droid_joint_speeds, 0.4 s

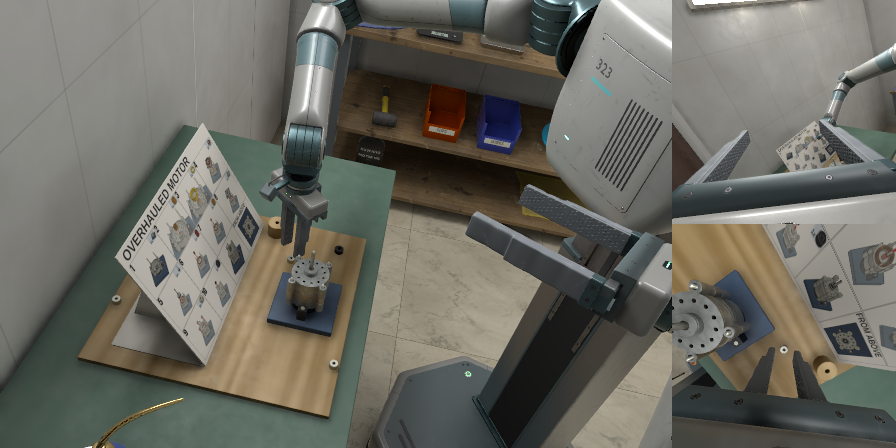R joints 73 50 -109 109 -112 65 48, 505 -282 881, 0 0 -100, 32 -95 0, 33. L joints 30 27 24 143 -85 85 -15, 460 188 1391, 48 -87 -7, -85 -45 -27, 128. Torso joints 875. Base. Camera 840 540 1783, -34 -65 -68, -93 35 13

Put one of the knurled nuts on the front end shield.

[-0.11, -0.04, -0.01, -0.10, -0.10, -0.10, 0.00, 0.81, 0.00, 0.00, 0.00, 0.00, 0.00, 0.00, 0.00, 0.00, 0.000, 0.000, 0.000, 0.000]
